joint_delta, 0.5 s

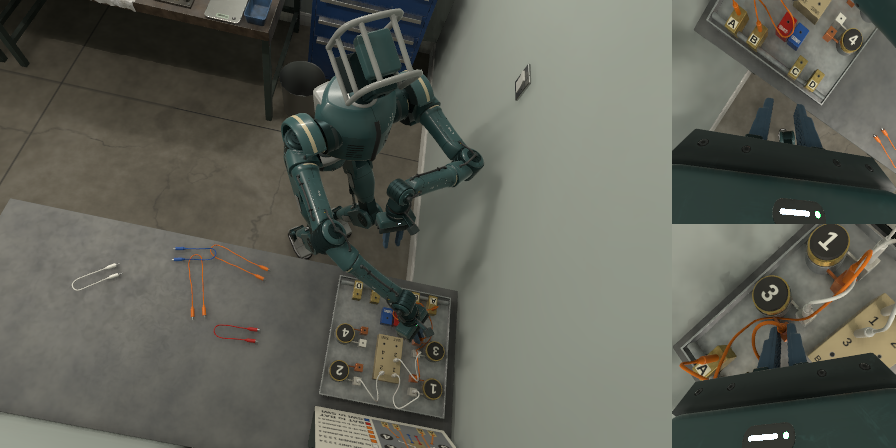R joints 88 17 -113 46 97 -38 13, 728 -145 857, 54 19 -82, 33 -94 0, 11. L joints 91 0 -76 93 70 -97 71, 438 -106 1022, 36 -12 -92, -32 -95 0, 30. Torso joints 358. Base. Camera 677 -632 2203, -29 31 -91, 52 85 12

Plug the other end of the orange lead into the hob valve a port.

R482493505482499508491489 L500500500498500501498500 B500500500
